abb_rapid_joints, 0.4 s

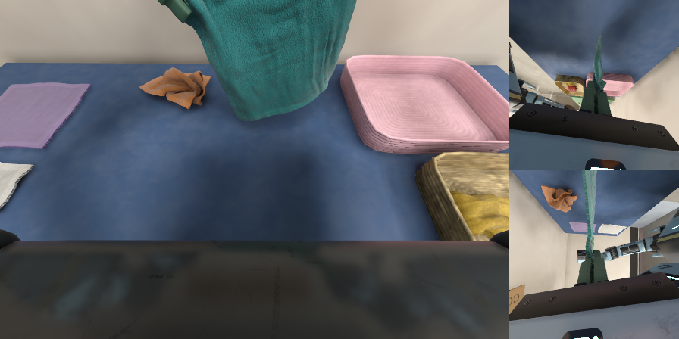R joints 134 41 -62 82 -46 80 126, 537 -117 360, -3 85 -52, -96 -18 -23, 3. L joints 137 38 -74 85 126 -84 134, 540 106 273, -5 -64 -77, 98 -16 7, 3. Torso joints 293. Base. Head 0 61. Camera 214 0 376, 48 0 -87, 0 -100 0
T_ROB_R: MoveAbsJ [134.4,40.6,-61.9,82.2,-46.4,80.3,126.4], vmax, fine, tool0;
T_ROB_R: g_MoveTo 2.7;
T_ROB_L: MoveAbsJ [137.2,38.1,-73.6,85.2,125.8,-84.5,134.4], vmax, fine, tool0;
T_ROB_L: g_MoveTo 2.7;
Set_torso [293.2];
Set_base [0.0,0.0,0.0];
Set_head [0.1,61.1];

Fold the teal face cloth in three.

T_ROB_R: MoveAbsJ [132.1,45.0,-62.4,88.0,-48.7,74.1,129.9], vmax, fine, tool0;
T_ROB_R: g_MoveTo 0.0;
T_ROB_L: MoveAbsJ [143.4,37.6,-75.6,86.6,120.2,-86.0,142.1], vmax, fine, tool0;
T_ROB_L: g_MoveTo 0.4;
Set_base [-0.1,-0.1,0.0];
